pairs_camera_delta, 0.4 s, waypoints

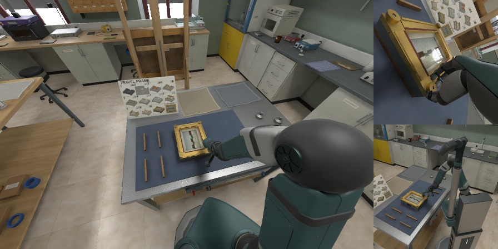R 138 152 757, 21 52 83, -45 -70 56, 22, tips 13 29 124, 23 72 125, 6 61 125. Base. Head 36 51. Camera 776, 0 -63 -78

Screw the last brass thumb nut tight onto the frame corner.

position x=+2 y=-1 z=+1 rotation rx=-4.2 ry=+1.8 rz=+23.3 grip=-20 thumb thumb_x=+4 thumb_y=+26 thumb_z=-9 index index_x=-1 index_y=-13 index_z=-3 middle middle_x=+0 middle_y=-12 middle_z=-5 | base forward=+0 left=+0 turn_left=+0.0 | head pan=+0.1 tilt=+0.0
